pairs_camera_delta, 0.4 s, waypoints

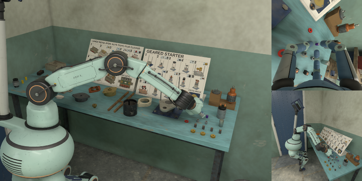R 343 104 1436, 49 25 83, 87 -20 -45, 24, tips 0 -20 146, 18 10 146, -18 10 146. Base. Camera 783, 1 -90 -44

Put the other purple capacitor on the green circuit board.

position x=+34 y=+26 z=+9 rotation rx=+0.0 ry=+0.5 rz=-0.4 grip=+1 thumb thumb_x=+0 thumb_y=-1 thumb_z=+0 index index_x=+1 index_y=+0 index_z=+0 middle middle_x=+0 middle_y=+0 middle_z=+0 | base forward=+0 left=+0 turn_left=+0.0
